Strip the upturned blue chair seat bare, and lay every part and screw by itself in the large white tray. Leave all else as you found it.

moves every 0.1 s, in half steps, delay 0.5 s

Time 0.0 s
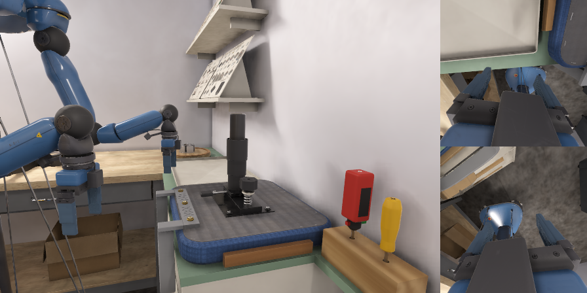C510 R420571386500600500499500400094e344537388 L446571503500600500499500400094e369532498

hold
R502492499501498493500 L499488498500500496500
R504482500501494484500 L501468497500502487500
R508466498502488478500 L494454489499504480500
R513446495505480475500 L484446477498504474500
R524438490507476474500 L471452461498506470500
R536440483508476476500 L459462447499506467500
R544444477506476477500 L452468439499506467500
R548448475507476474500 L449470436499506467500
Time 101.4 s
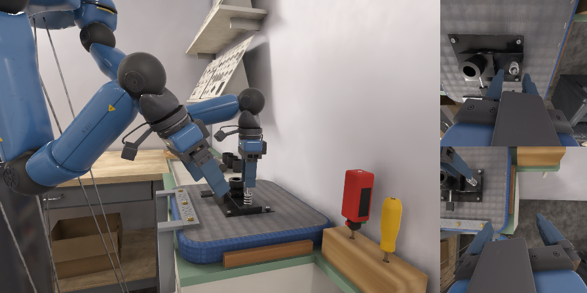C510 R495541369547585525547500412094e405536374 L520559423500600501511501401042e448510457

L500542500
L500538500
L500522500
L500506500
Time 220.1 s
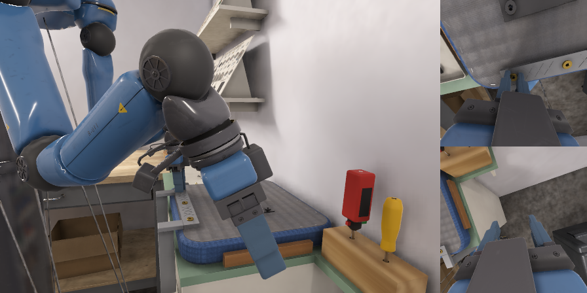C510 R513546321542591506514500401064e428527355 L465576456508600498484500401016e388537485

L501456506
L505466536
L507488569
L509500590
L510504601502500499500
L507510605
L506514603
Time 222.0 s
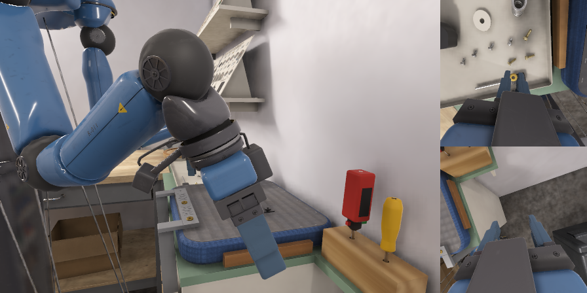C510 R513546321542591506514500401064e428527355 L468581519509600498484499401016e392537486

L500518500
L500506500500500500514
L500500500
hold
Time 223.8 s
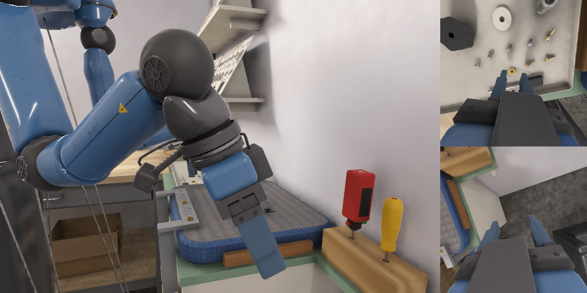C510 R513546321542591506514500401064e428527355 L467583526509600499484500401030e394537487

L500474396499500498500
L503480397498500496500
L506486395
L510492393496500497500
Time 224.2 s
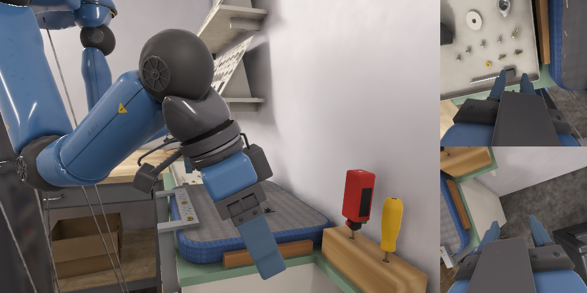C510 R513546321542591506514500401064e428527355 L467573507509600499484501401033e388537485

L512496394496500497500
L512498394496500497500
L512500394
L510500393496500502500
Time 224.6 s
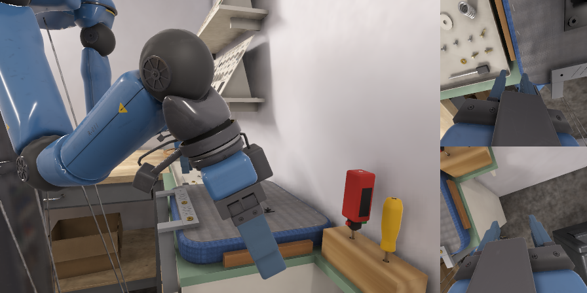C510 R513546321542591506514500401064e428527355 L467568484510599500485501401033e386537485

L510500393498500505500
L512500397
L512502406
L506516438
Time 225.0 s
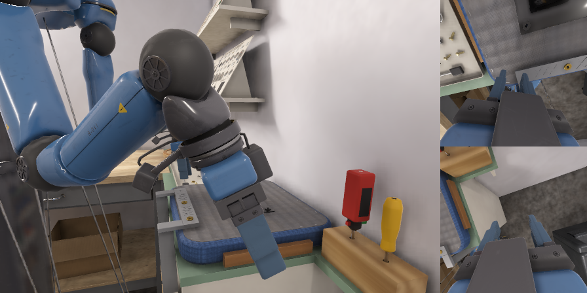C510 R513546321542591506514500401064e428527355 L469566461512599499485501401033e391537484

L502528470499500503500
L499522489
hold
hold
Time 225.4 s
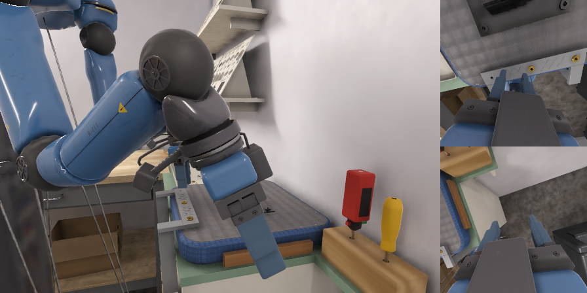C510 R513546321542591506514500401064e428527355 L471566438510599499485500401033e401536478

hold
L502512499
L502522499
L502524499
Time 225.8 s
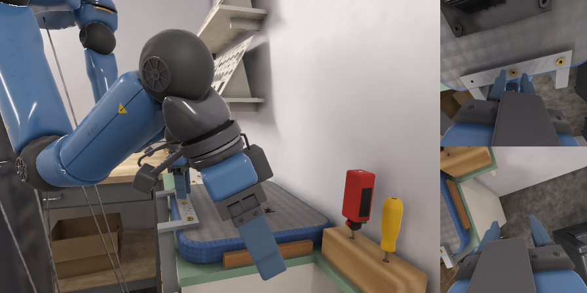C510 R513546321542591506514500401064e428527355 L472570429509600499485500401033e404535474

L501520502
L501512502
L500504500
hold
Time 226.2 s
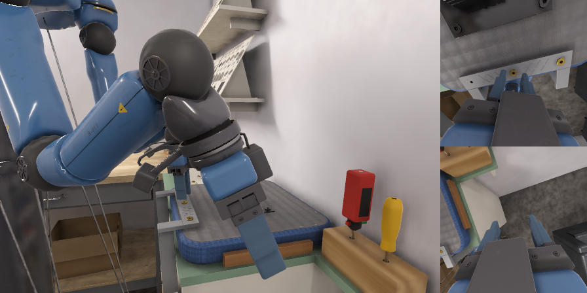C510 R513546321542591506514500401064e428527355 L472572429509600498485500401033e404535474

L500500500500500500467
hold
L500502500
hold
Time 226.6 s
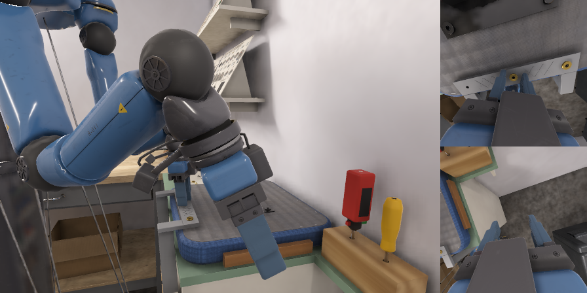C510 R513546321542591506514500401064e428527355 L473576429509600498485500401033e404535475

hold
hold
hold
hold
L499478498
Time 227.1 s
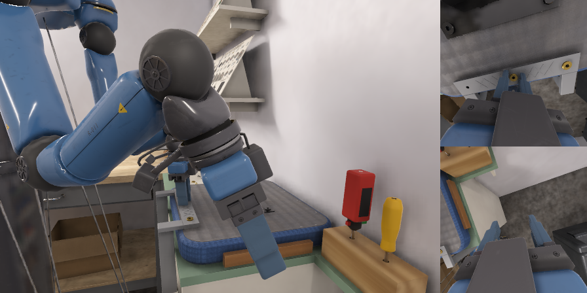C510 R513546321542591506514500401064e428527355 L473576429509600499485500401017e404535475

L498456505
L497464538
L494486571
L492498592
L491500604
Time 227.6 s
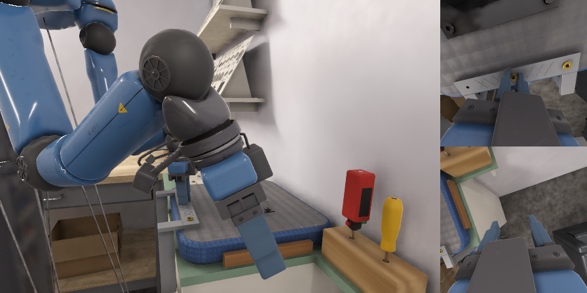C510 R513546321542591506514500401064e428527355 L472576429509600499485500401016e404535475

L490502607
L492504606
L492504606
L491504604
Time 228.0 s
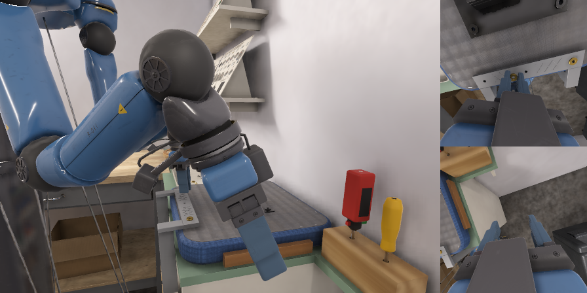C510 R513546321542591506514500401064e428527355 L472570440509600498485499401016e401536477

L493504603
L492508606
L493514607
L494520605
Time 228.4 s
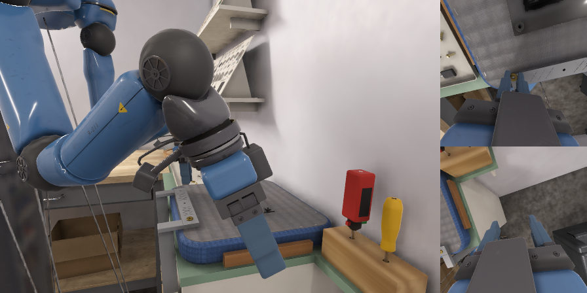C510 R513546321542591506514500401064e428527355 L470570463509600497485499401016e393537484

L493522603
L494524605
L494524605
L493524603503502501500
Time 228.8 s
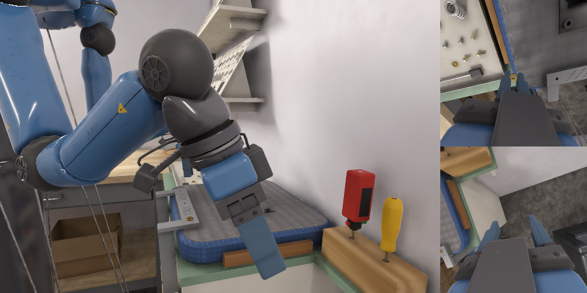C510 R513546321542591506514500401064e428527355 L468572486509600497485499401016e387537485

L493524603
L494524600
L495522586
L496522565
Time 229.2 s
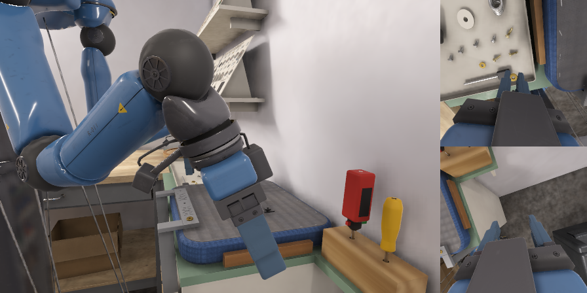C510 R513546321542591506514500401064e428527355 L467577509509600497485499401016e388537485

L500528538
L501530515
L499532503
L498530501
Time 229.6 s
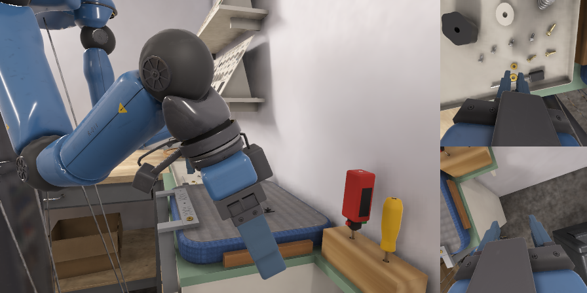C510 R513546321542591506514500401064e428527355 L465582531509600498484499401016e394537488

L500518500
L500506500500500500514
hold
hold
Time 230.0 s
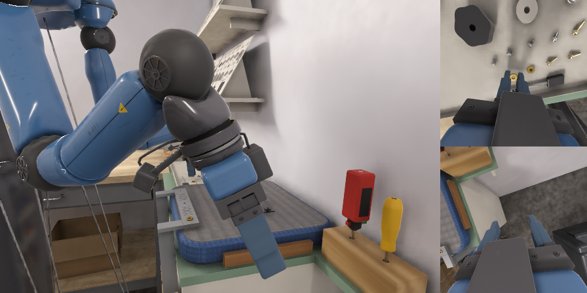C510 R513546321542591506514500401064e428527355 L465587538508600498484499401016e397537491

hold
hold
hold
hold
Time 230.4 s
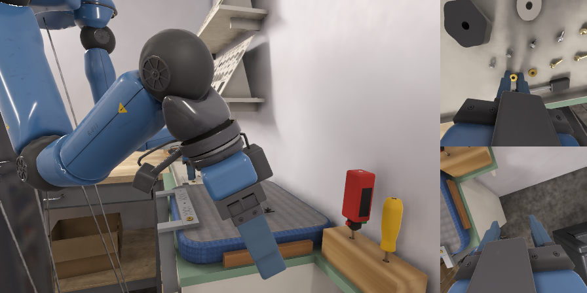C510 R513546321542591506514500401064e428527355 L465592538508600498484500401016e396537491

hold
L498474501
L498448496500500500504
L500440473500502500500
L501444445500504500500
L501456420500506500500
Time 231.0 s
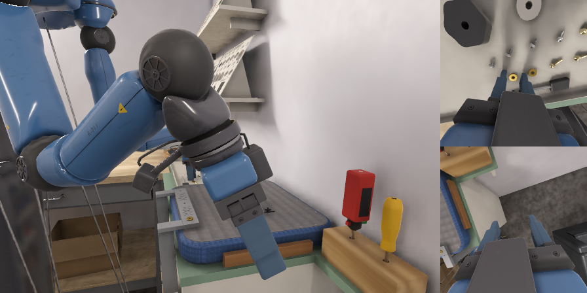C510 R513546321542591506514500401064e428527355 L465592538508600498484500401030e396537491

L504468403500508500500
L504474396500510500500
L504476396498510501500
L503476397497510499500
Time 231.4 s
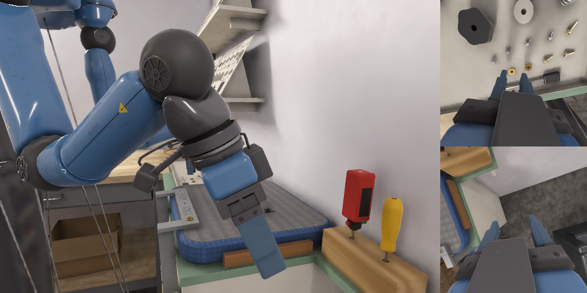C510 R513546321542591506514500401064e428527355 L465583536509600498483500401031e396537490

L503476397497510499500
L506476395499510498500
L509480396498510496500
L511486395498510496500
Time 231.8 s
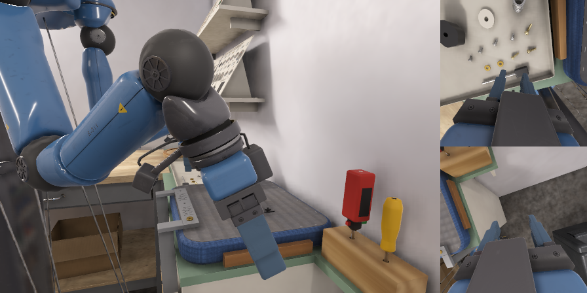C510 R513546321542591506514500401064e428527355 L465575519509600499479501402034e390537485

L514490393498510496500
L519494393496508497500
L519498393497508499500
L519500393498510501500
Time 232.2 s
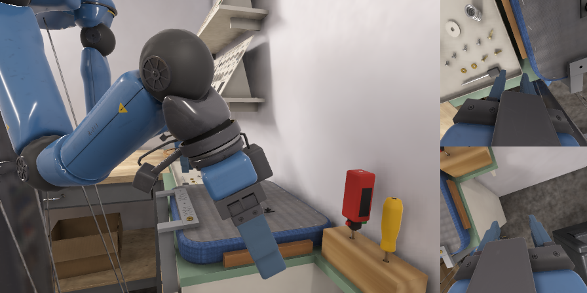C510 R513546321542591506514500401064e428527355 L466569493509600498470501405034e386537485

L517500394497510504500
L517498394497510504500
L519498393498510501500
L519500393498510501500
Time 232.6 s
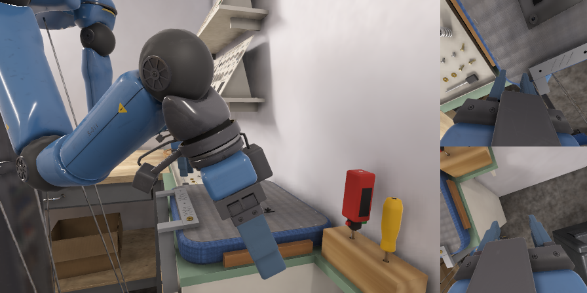C510 R513546321542591506514500401064e428527355 L468567473511599498464502407034e389537485

L519500393499510503500
L519498393501510502500
L517498394500508500500
L516500397498508501500
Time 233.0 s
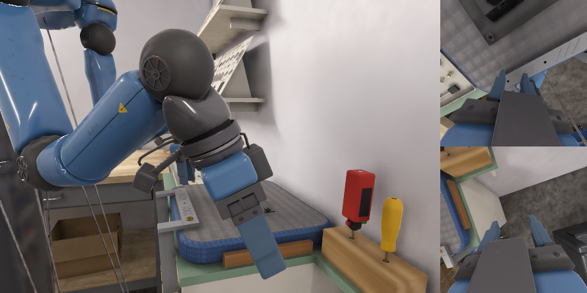C510 R513546321542591506514500401064e428527355 L473566447509599496457501410034e399536480

L516502406498510501500
L511516435497508499500
L506528468499506498500
L502520487
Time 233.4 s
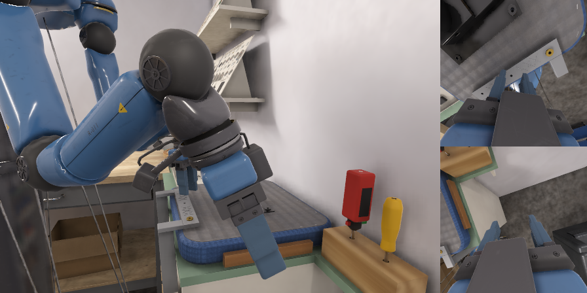C510 R513546321542591506514500401064e428527355 L476566423508600496450501413034e410533470

L501506497
hold
hold
L500510500
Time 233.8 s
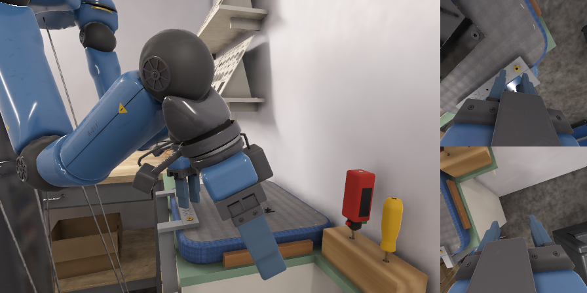C510 R513546321542591506514500401064e428527355 L479568404507600496445500416034e418529459

L500520500
L502524499
L500520500
L500512500
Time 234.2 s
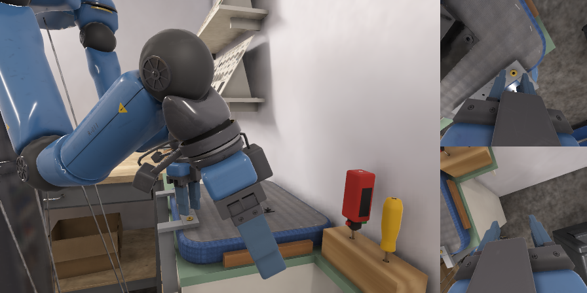C510 R513546321542591506514500401064e428527355 L480571403508600496444501417034e418528458

hold
hold
L500500500498500501466
hold
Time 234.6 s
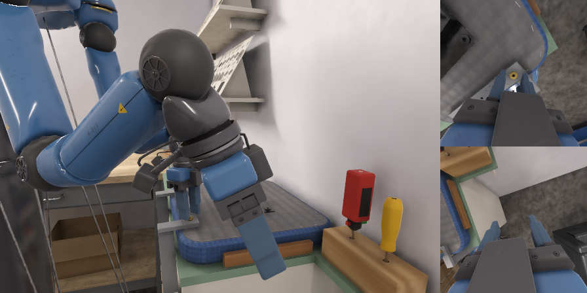C510 R513546321542591506514500401064e428527355 L480574403507600496444501417034e417528459

L500500500500500500500
hold
L499500498
hold
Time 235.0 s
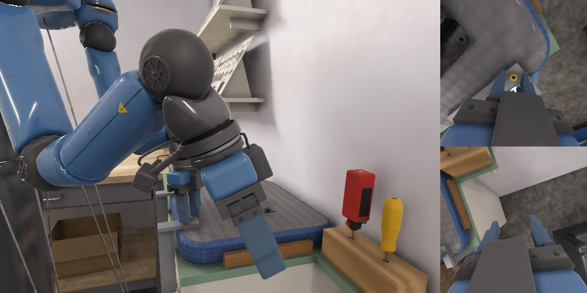C510 R513546321542591506514500401064e428527355 L480576403508600495444501417034e417529459

hold
hold
L500476500
L499456507
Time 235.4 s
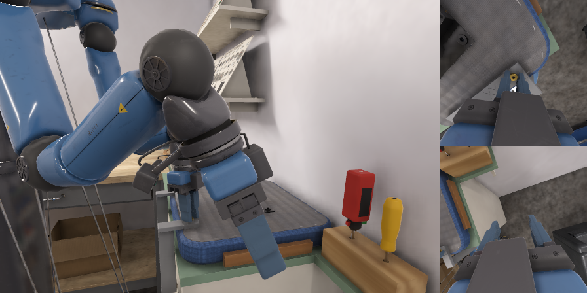C510 R513546321542591506514500401064e428527355 L480576403507600495444500417017e417529459

L494466537500496500500
L488486572500494500500
L485496596500492500500
L483502606500490500500
L484504608501490502500
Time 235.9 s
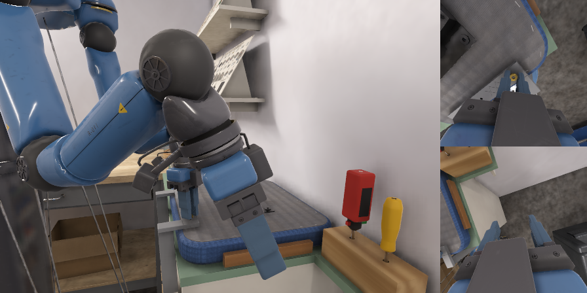C510 R513546321542591506514500401064e428527355 L480572403508600495444500417017e417529459

L485502605503492501500
L484502603502492499500
L483504606502490499500
L483504606503490501500
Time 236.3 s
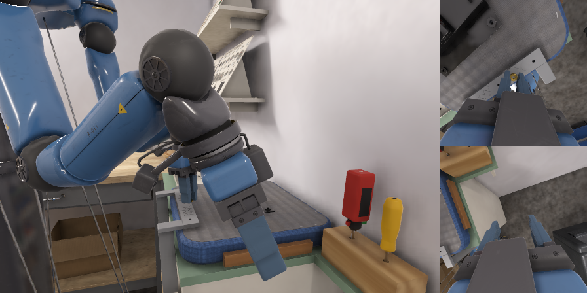C510 R513546321542591506514500401064e428527355 L478569419508600495448499414017e412532467

L483502606501492502500
L485502605500492500500
L486504607502490499500
L486504607503490501500
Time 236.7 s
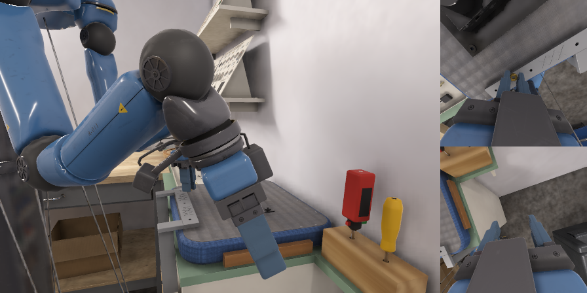C510 R513546321542591506514500401064e428527355 L474570443508600495454499411017e402536478

L485504605503490501500
L485510605502490499500
L488514606502492499500
L488518608503492501500
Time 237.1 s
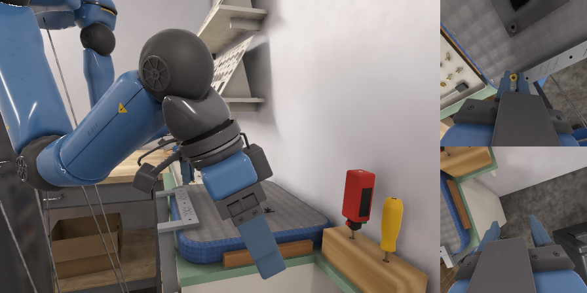C510 R513546321542591506514500401064e428527355 L471570466508600495460499408017e393537484

L490522607503490501500
L489522605502490499500
L489522605502492499500
L489522605503492501500
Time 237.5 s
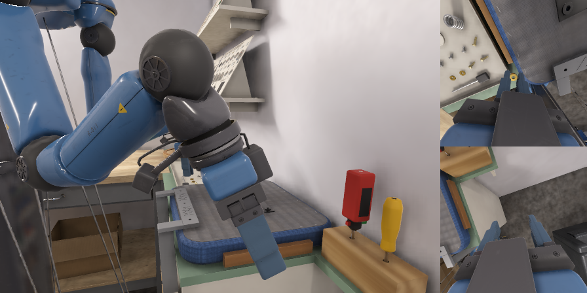C510 R513546321542591506514500401064e428527355 L467572489509600496467499406017e387537485

L492520606503490501500
L489520605501490502500
L490522602501492502500
L493520590502492499500
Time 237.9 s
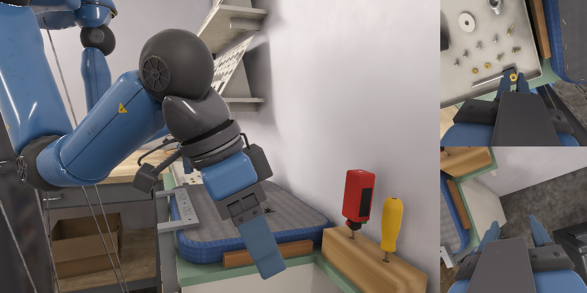C510 R513546321542591506514500401064e428527355 L465576513509600497474499404017e387537484

L494520571502494499500
L497526542503496501500
L498530517
L500532504
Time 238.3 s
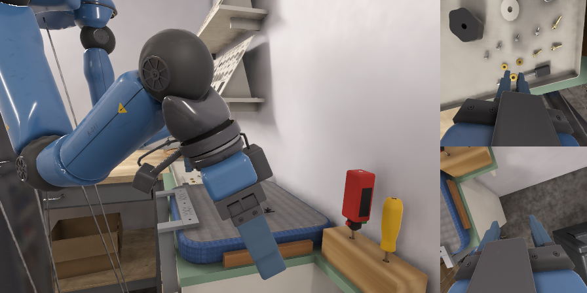C510 R513546321542591506514500401064e428527355 L462581535508600497480499402017e394537488

L500530500
L500518500
L500504500500500500513
hold
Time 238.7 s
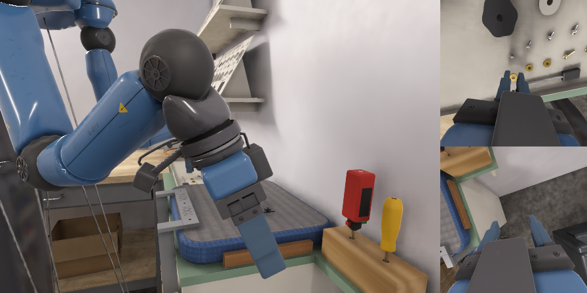C510 R513546321542591506514500401064e428527355 L461586548509600498484499401017e399536494

L500500500
hold
hold
hold
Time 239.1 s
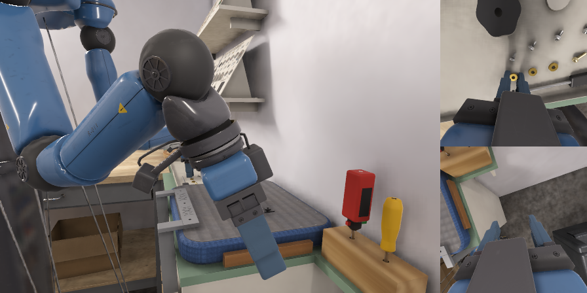C510 R513546321542591506514500401064e428527355 L461592548508600499484500401017e399536494

L498472501
L500446496499500498540
L508440473500498496540
L520442447501494493540
L528452424500490491540
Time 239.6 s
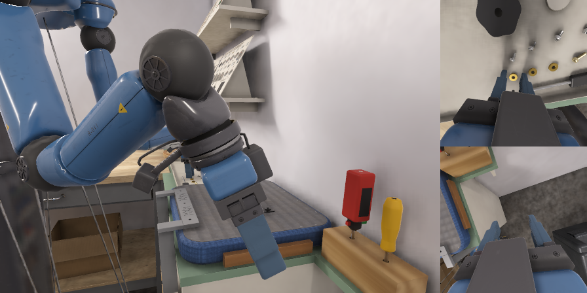C510 R513546321542591506514500401064e428527355 L461592548508600499484500401030e399536494

L536462409500490487500
L538468404500490487500
L539468403500490487500
L540468404500490487500
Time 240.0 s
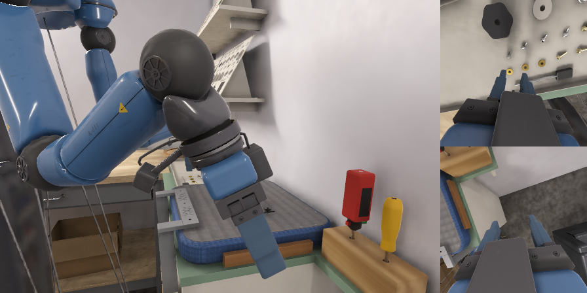C510 R513546321542591506514500401064e428527355 L463581544511599499486501401040e398536493

L540468404499488485500
L540468404499488485500
L540468404500490487500
L539468403500490487500
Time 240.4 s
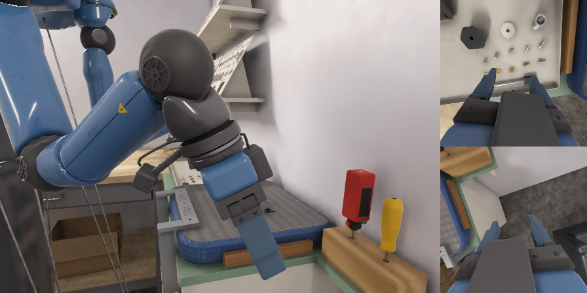C510 R513546321542591506514500401064e428527355 L470572524520598501494503400072e392537487

L542470404499490485500
L544472403499490485500
L544476403500490487500
L547480403500490487500
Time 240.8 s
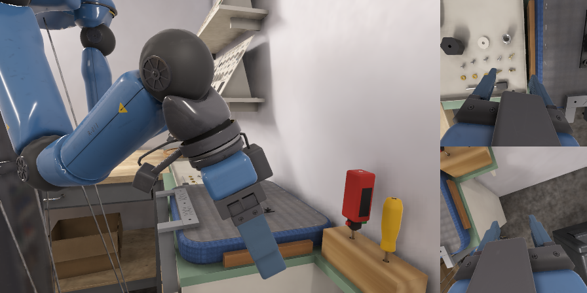C510 R513546321542591506514500401064e428527355 L479565503530595504503503400072e389537485

L547484403500490487500
L547484403499490485500
L547486403499490485500
L548492410500490487500
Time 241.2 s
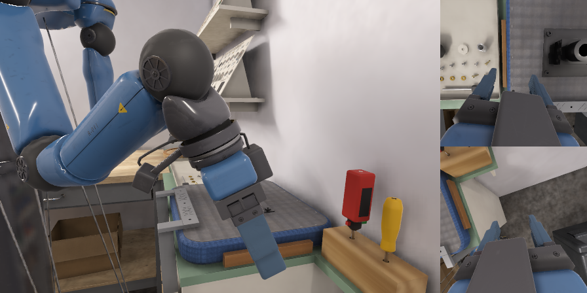C510 R513546321542591506514500401064e428527355 L488558482539592507511503401072e392537485

L546500424500490487500
L540516459499492489500
L529530491499494494500
L516522505500498496500
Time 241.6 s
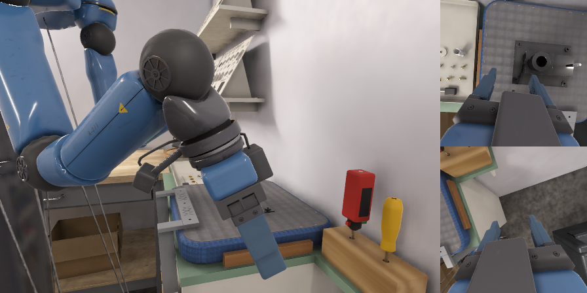C510 R513546321542591506514500401064e428527355 L497555463547588511519502402072e401536481

hold
hold
hold
L507510501
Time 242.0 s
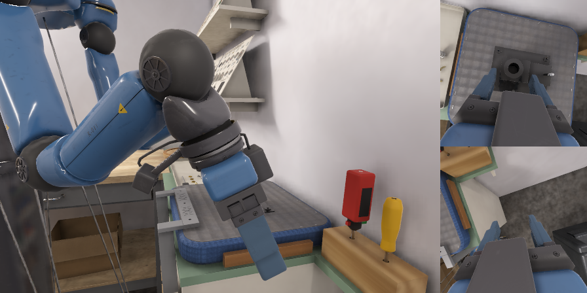C510 R513546321542591506514500401064e428527355 L508557447554583516527500404072e409534474

L515520503
L516524505
L515524508
L514522506
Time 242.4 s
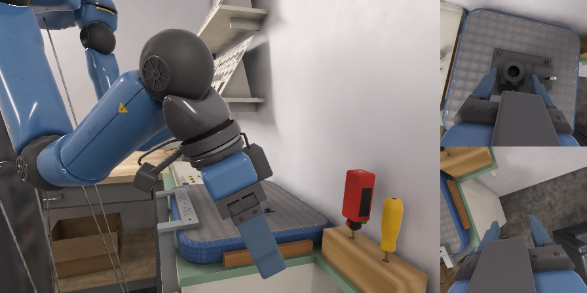C510 R513546321542591506514500401064e428527355 L509559448555582516527500404072e409534474

L513520504
L507512501
hold
L500498500
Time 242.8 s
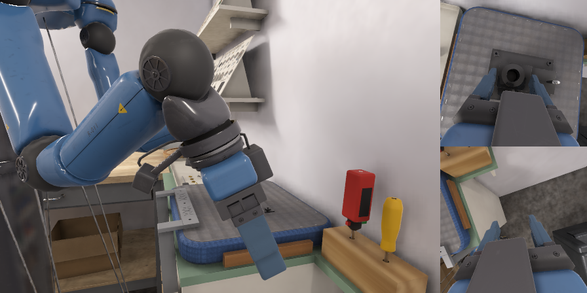C510 R513546321542591506514500401064e428527355 L512563448555582516527500404072e410534474

L501498502500500500460
L501500502500500500460
L500500500500500500460
hold
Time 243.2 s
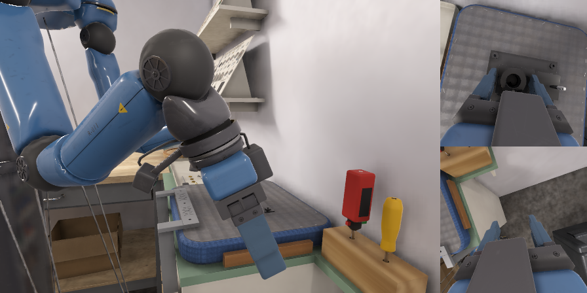C510 R513546321542591506514500401064e428527355 L515567449555582516527500404072e411534474

L500500500500500500460
L500500500500500500490
L500500500500500500490
L500500500500500500490
hold
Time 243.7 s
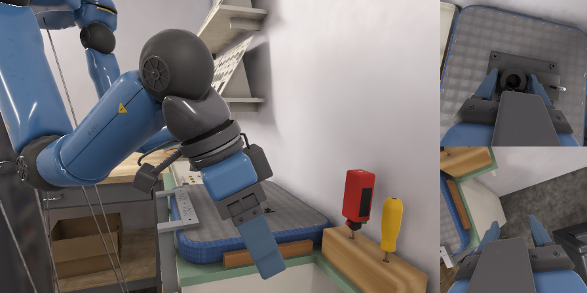C510 R513546321542591506514500401064e428527355 L515567449555582516527500404060e412534474

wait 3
L500478500
L499460503
L506448512
L510454528
L513464554
L517478572
